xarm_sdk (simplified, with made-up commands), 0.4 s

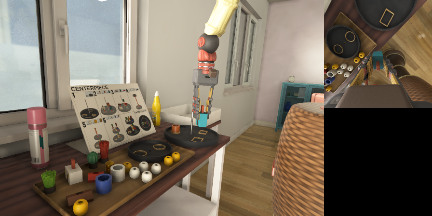R 480 -142 192, 0 1 -100, -75 -66 -1, 31. Base. Camera 198 611 361, 53 -83 -19, -84 -54 4
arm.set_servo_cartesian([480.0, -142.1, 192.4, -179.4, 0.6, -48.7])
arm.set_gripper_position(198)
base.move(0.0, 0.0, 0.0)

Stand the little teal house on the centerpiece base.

arm.set_servo_cartesian([499.3, -242.2, 210.4, -179.8, 0.1, -58.8])
arm.set_gripper_position(181)
